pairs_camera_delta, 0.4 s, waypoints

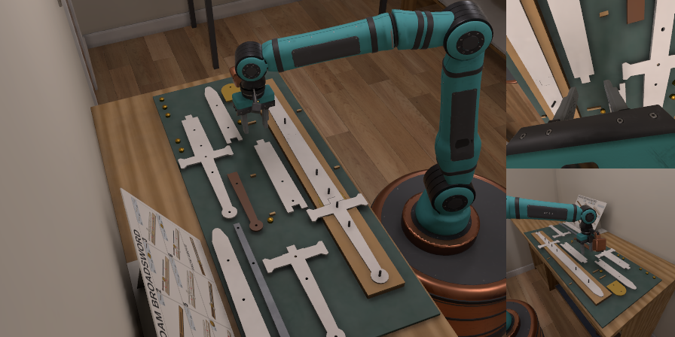R 7 -124 1653, 6 71 70, -94 27 -20, 49. Base. Camera 1167, -5 -71 -70

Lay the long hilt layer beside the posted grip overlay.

position x=-132 y=+80 z=-44 rotation rx=-0.3 ry=-0.1 rz=+0.3 | base forward=+0 left=+0 turn_left=+0.0
